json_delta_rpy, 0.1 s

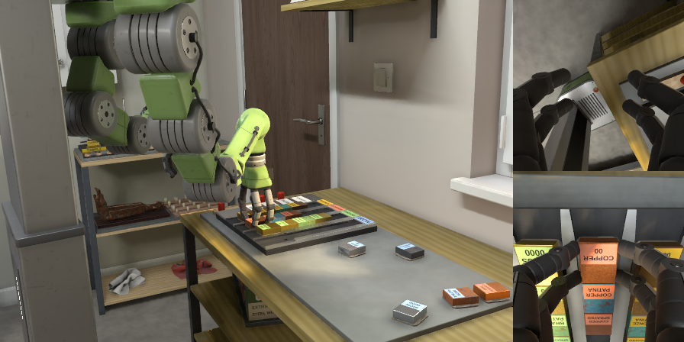R 431 131 48, 0 0 -100, 5 100 0, 34, tips 19 -25 146, 18 26 146, -18 25 146, -18 -26 146. L 358 444 132, 0 0 -100, 84 -54 0, 58, tips 18 38 147, 18 -37 147, -18 -37 147, -18 36 147. Base. Camera -228 -1062 498, 47 85 -23, 87 -49 -4

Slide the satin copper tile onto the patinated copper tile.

{"right": {"position": {"x": 1.5, "y": -0.1, "z": -0.4}, "grip": 0.17, "thumb": {"thumb_x": 0.0, "thumb_y": -7.0, "thumb_z": 2.0}, "index": {"index_x": 0.0, "index_y": 10.0, "index_z": 3.0}, "middle": {"middle_x": 0.0, "middle_y": 10.0, "middle_z": 3.0}, "ring": {"ring_x": 0.0, "ring_y": -10.0, "ring_z": 3.0}}}
